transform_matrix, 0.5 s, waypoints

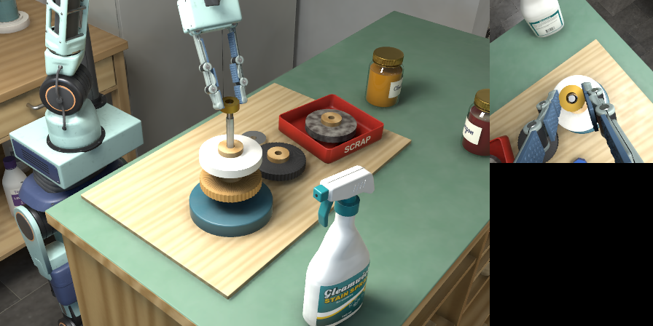R 572 -10 279, 46 -20 -87, -39 -92 1, 33. Base. Camera 1220 -732 842, -52 62 -59, 76 65 0
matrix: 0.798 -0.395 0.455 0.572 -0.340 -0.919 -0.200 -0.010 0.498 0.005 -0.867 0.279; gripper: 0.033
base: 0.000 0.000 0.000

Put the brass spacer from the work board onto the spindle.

matrix: 0.798 -0.394 0.456 0.572 -0.340 -0.919 -0.200 -0.009 0.498 0.005 -0.867 0.229; gripper: 0.028
